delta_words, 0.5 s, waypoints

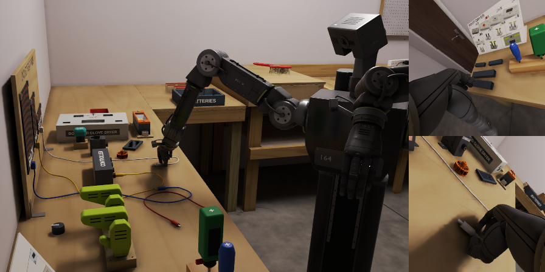R -146 628 1541, 0 100 0, -41 0 91, 5, tips 15 27 91, 15 53 92, 6 37 63, -9 34 55, -18 33 50. L 299 326 745, 0 100 0, 45 0 89, 81, tips 13 10 103, 18 -89 104, 3 -90 105, -11 -90 102, -24 -88 86. Base. Camera 628, 1 31 95, 100 -3 0

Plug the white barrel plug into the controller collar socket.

R right 1 up 3 close 5t500502500i501491500m500500500r500500499l500500500 L right 0 B500500500
